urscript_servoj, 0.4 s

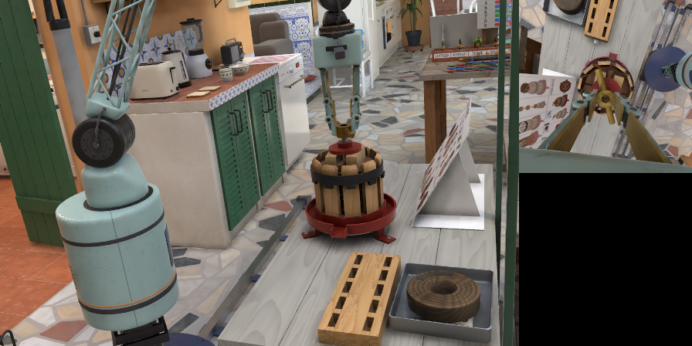R joints 20 22 112 0 46 -78, 640 -226 306, 0 0 -100, -84 54 0, 38. Torso joints 42. Base. Camera 13 -1497 690, 27 91 -33, 94 -32 -13
servoj([0.3548, 0.3775, 1.9575, 0.0005, 0.8100, -1.3557])
rq_move(200)
set_torso([0.042])
set_base([0.000, 0.000, 0.0000])

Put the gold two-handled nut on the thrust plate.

servoj([0.3538, 0.3734, 1.9669, -0.0038, 0.7970, -0.9972])
rq_move(215)
set_base([0.000, 0.000, -0.0002])
